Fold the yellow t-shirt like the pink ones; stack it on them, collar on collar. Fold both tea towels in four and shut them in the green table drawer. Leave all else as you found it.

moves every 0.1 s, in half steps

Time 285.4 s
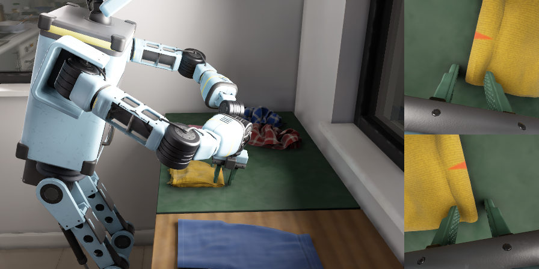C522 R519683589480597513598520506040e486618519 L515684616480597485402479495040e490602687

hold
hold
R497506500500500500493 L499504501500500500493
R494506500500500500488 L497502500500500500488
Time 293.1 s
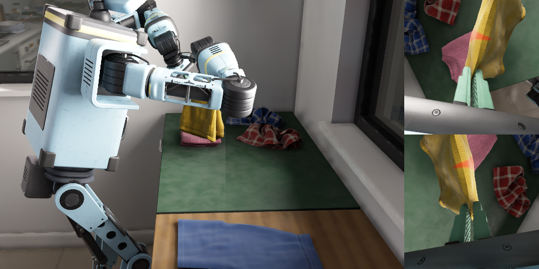C522 R510624644515590541556458571007e526593549 L488624661537590524444542429005e443558719

B499500527
B500500513
hold
hold
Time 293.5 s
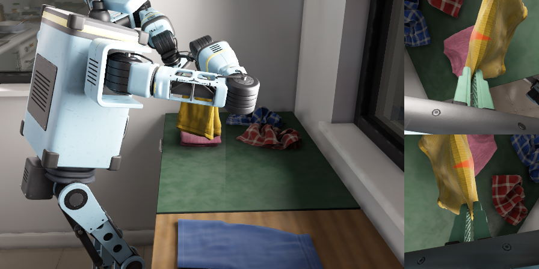C522 R509624648514590542554458573007e529593555 L486624664536590525446542427005e437558720

hold
hold
hold
hold
hold
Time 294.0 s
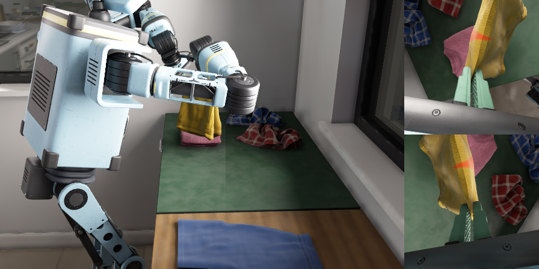C522 R509624648514590542554458573007e529593555 L486624664536590525446542427005e437558720

hold
hold
hold
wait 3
R503500525501490499500 L499500516500490500500
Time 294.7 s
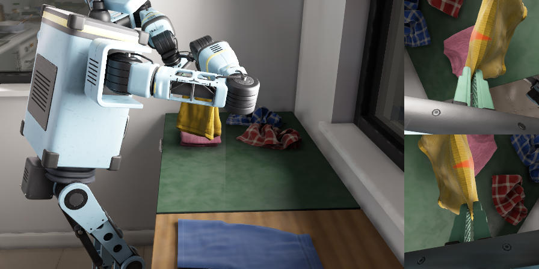C522 R509624648514590542553457573007e529593555 L486624665536590526447542427005e437558720

R506500551501482499500 L498500531501482499500
R505500564503478500500 L496500538501478499500
R505498564503476500500 L496500538503476500500
R505500561503478500500 L496500538503476500500
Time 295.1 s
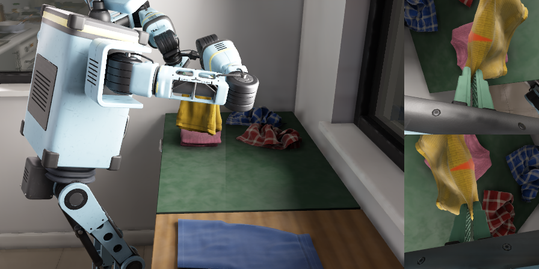C522 R510624662507589545540456580007e529594563 L486625673532589533460544420005e435558723

R504500559503478497500 L498500540503478500500
R504500559503478497500 L496502541503478500500
R502498561503478500500 L495502543501478499500
R501500559503478500500 L495500543501478499500
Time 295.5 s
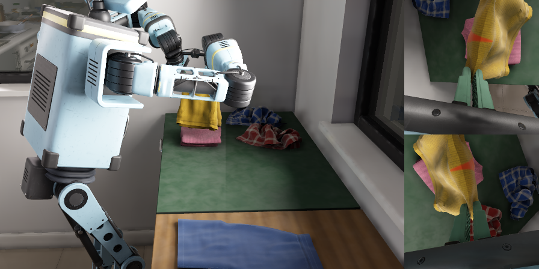C522 R511624675500588547526455585007e528594574 L485625682526588539474545415005e433558725

R501500559504478499500 L495500543503478497500
R501500559504478499500 L495502543504478499500
R499498561503480500500 L496502544503478500500e486496512
R498500559503484500500 L496500544500482500500e482496513
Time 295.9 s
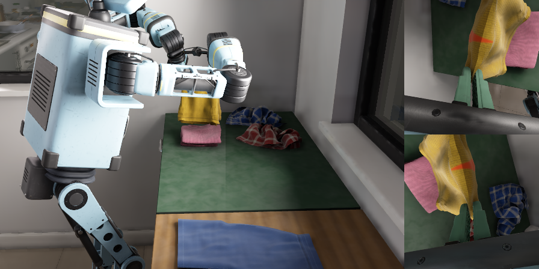C522 R511624688493587548513453587007e525595585 L484625691520587544488547413005e430559728

R497500561503486500500 L496500547501486499500e479498516
R497500561501488499500 L496502547503490500500
R497504561501490499500 L496504547503490500500
R498502559503490500500 L496500547501490499500
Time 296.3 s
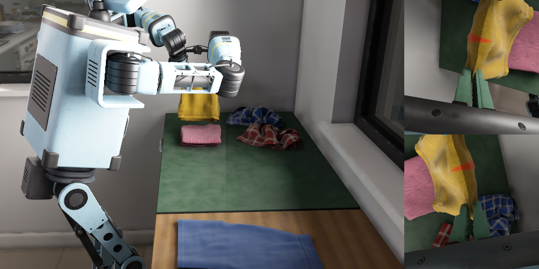C522 R510624701489587548505452588007e521594597 L483626701517587547495548413005e425559732

R498502559503490500500 L496502550501488499500
R498502559503490500500 L495504551503488500500
R495504559503490500500 L495504551503490500500
R495504559503490500500 L495504551501490499500
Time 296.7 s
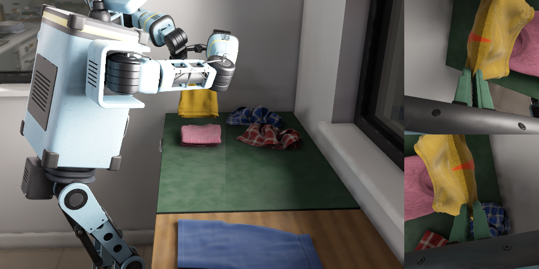C522 R509625714484586548498451587007e514592609 L482626712513586549502550413005e420560736

R495504557504490499500 L496504550501490499500
R498502534 L498502531500492500500
R500500511501498499500
R501498499 L501498499
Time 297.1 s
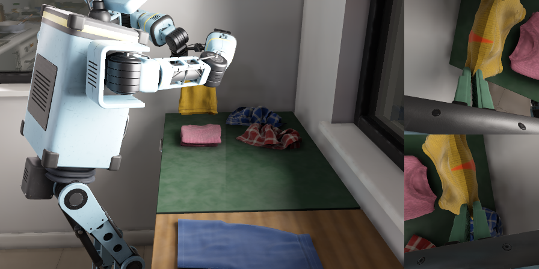C522 R509625720483586549494450586007e508591617 L482627718511586550506550413005e417561738

hold
hold
hold
hold
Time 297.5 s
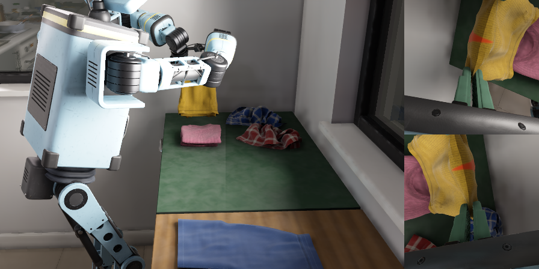C522 R509625720483586549494450586007e508591617 L482627718511586550506550413005e417561738

hold
hold
hold
hold
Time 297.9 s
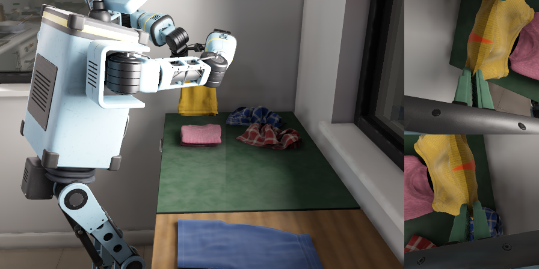C522 R509625720483586549494450586007e508591617 L482627718511586550506550413005e417561738

hold
hold
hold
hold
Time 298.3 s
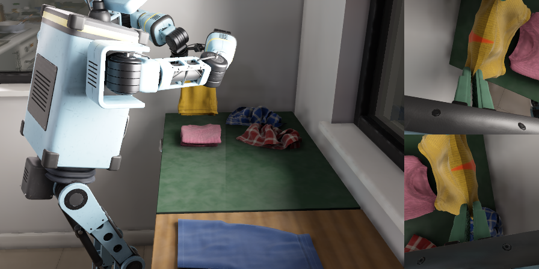C522 R509625720483586549494450586007e508591617 L482627718511586550506550413005e417561738

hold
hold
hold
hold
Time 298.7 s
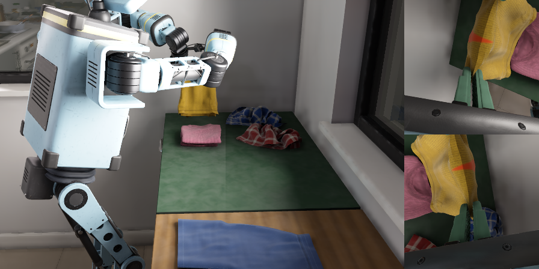C522 R509625720483586549494450586007e508591617 L482627718511586550506550413005e417561738

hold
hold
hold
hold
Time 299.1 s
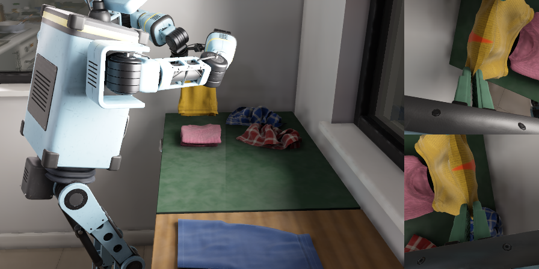C522 R509625720483586549494450586007e508591617 L482627718511586550506550413005e417561738

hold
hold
R503510514497500500500 L502510513
R505522527 L503522525497500500500e490508507
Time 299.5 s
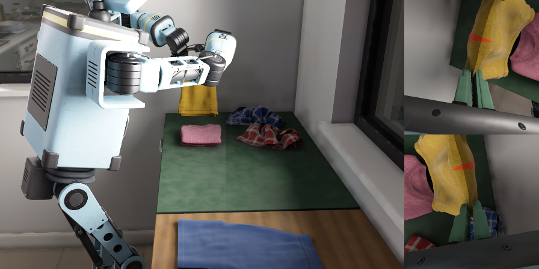C522 R509627721483586548494451587007e507591618 L482628719511586550506550413005e417562738

R503530528497500500500 L503532528494500500500e489512509
R503534520496500499500 L505534521496500499500
R502538507 L504536507
R501540496 L501538496
